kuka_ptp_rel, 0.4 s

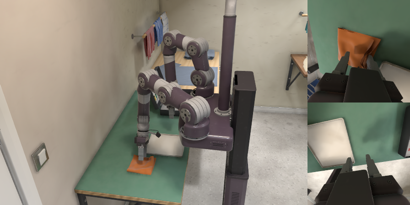R joints 26 13 56 115 -1 -3 -27, 256 -285 140, 0 0 -100, 4 -100 0, 43. L joints -37 81 -12 103 142 -28 -104, 372 33 36, -1 38 -93, 3 -93 -38, 55. Torso joints 882. Base. Camera -45 1204 1040, 24 -85 -47, -97 -24 -6

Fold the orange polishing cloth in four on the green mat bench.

R: PTP_REL {A1 0.06, A2 0.04, A3 -0.03, A4 -0.03, A5 -0.14, A6 0.03, A7 0.08}
L: PTP_REL {A1 4.05, A2 -4.96, A3 1.59, A4 7.01, A5 -2.35, A6 11.90, A7 -0.89}
L: GRIP(43.0)
